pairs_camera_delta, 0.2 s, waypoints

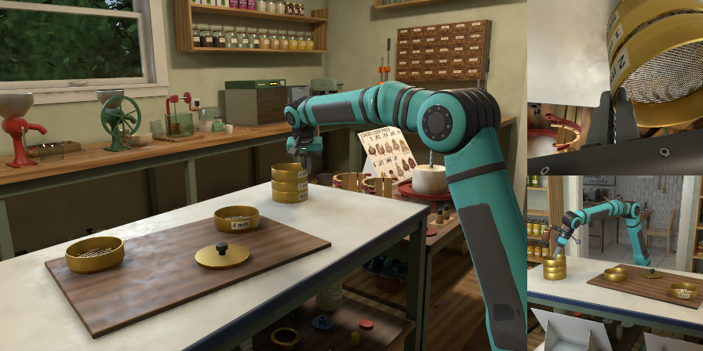R 148 -20 1428, 14 78 61, -97 -2 26, 4. Camera 1283, -4 -97 -23

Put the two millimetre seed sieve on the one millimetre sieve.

position x=+0 y=+8 z=+2 rotation rx=-0.6 ry=-0.5 rz=+0.4 grip=-4
